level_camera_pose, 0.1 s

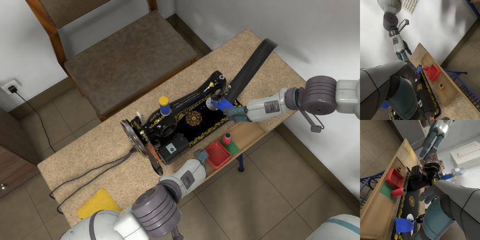R 191 906 441, -25 84 49, -95 -10 -31, 108, tips 22 -6 154, 34 121 155, 9 125 155. L -30 868 219, -28 89 37, -80 0 -60, 119, tips 22 14 152, 33 -130 154, 9 -130 155. Base. Camera 1800, -3 91 41, 100 3 0
R548727360475584549405490469108t500500500i500500500m500500500 L493717305472589537420500440119t500500500i500500500m500500500 B500500500

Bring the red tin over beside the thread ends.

R550727359481587545402486486105t500502500m500497500 Lt500499501
